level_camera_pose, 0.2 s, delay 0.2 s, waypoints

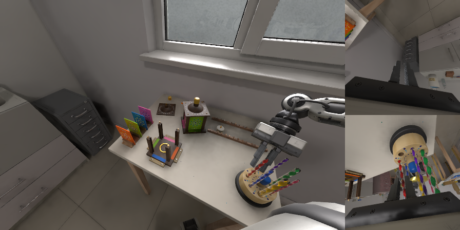R 264 354 154, -49 68 -54, 74 0 -67, 14. L -495 217 150, -15 82 55, -96 0 -27, 12. Base. Camera 472, 0 68 73, 100 0 0
R566589289451568446574500433014 L376554287485582555404500473012 B500500500

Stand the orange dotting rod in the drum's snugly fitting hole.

R566588289451568446574500433014 L376554287484582555404500473012
